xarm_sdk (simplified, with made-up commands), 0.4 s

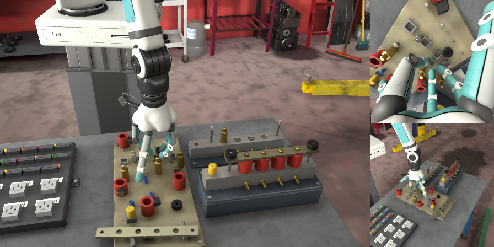R 401 256 913, 0 0 -100, -11 99 0, 18, tips 0 -17 146, 113 -36 129, 10 13 147, -10 14 146, -113 -37 129. Camera 1068 368 1477, -81 -5 -58, -6 100 1
arm.set_servo_cartesian([400.9, 256.3, 912.9, 179.8, 0.1, -173.9])
arm.set_gripper_position(95)
arm.move_thumb(0.0, -16.6, 146.2)
arm.move_index(113.3, -36.5, 128.8)
arm.move_middle(10.0, 13.4, 146.5)
arm.move_ring(-10.0, 13.9, 146.4)
arm.move_little(-112.6, -36.6, 129.2)

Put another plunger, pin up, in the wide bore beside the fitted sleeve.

arm.set_servo_cartesian([400.6, 256.3, 900.2, 179.9, 0.1, -173.9])
arm.set_gripper_position(55)
arm.move_thumb(0.0, -12.6, 146.2)
arm.move_index(113.5, -36.4, 129.1)
arm.move_middle(7.0, 9.4, 146.5)
arm.move_ring(-7.0, 9.9, 146.4)
arm.move_little(-113.0, -36.9, 129.3)
